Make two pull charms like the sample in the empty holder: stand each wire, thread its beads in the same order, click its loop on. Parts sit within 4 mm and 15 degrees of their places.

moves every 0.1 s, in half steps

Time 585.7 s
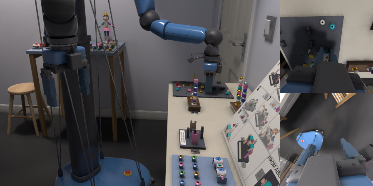C521 R456564406500600500438500422094e432529478 L580600512500600500467500406020e516526559

L500512500
hold
hold
L500500500500500500479
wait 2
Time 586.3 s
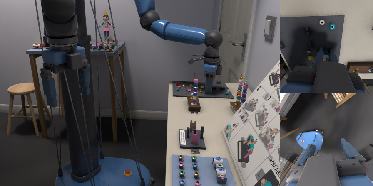C521 R456564406500600500438500422094e432529478 L580601512500600500466500406020e517526558

hold
hold
hold
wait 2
L498478498
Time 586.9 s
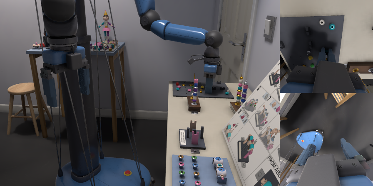C521 R456564406500600500438500422094e432529478 L580601512500600500466500406011e517526558

L495456495
L484442484500496500500
L472434472500492500500
L462426461500488500500
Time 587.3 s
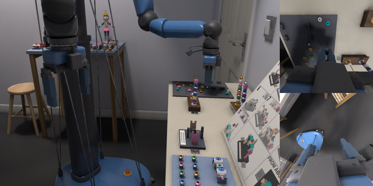C521 R456564406500600500438500422094e432529478 L577589508501600500469500405011e514527559

L459424455500488502500
L457422455500488502500
L457424455500488500500
L453438450500486500500
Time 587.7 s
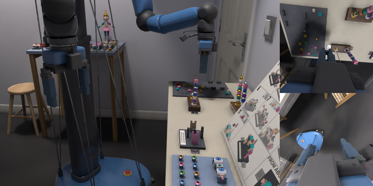C521 R456564406500600500438500422094e432529478 L567572499501600500478500402011e512527556

L450456446500488502500
L457478451500490502500
L467494464
L481500480498496500500
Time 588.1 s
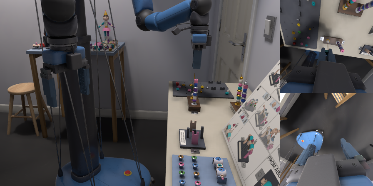C521 R456564406500600500438500422094e432529478 L559566489500600501486501401011e512526551

L495500495498498500500
L500500500
hold
L500502500
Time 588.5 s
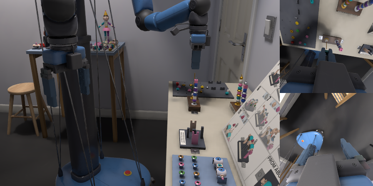C521 R456564406500600500438500422094e432529478 L557566488500600500487500401011e512526551

L500506500
L500512500
L502514500
L500516500
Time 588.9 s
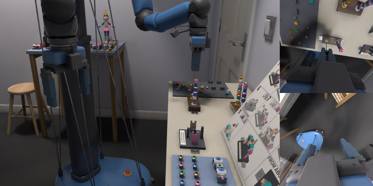C521 R456564406500600500438500422094e432529478 L557568487500600500487500401011e512526551

L500516500
L500520500
L500534502
L500550500
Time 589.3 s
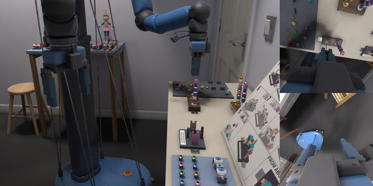C521 R456564406500600500438500422094e432529478 L558574488500600500487500401011e511526552

L500568500
L500576500
L500562502
L500542500500500500510
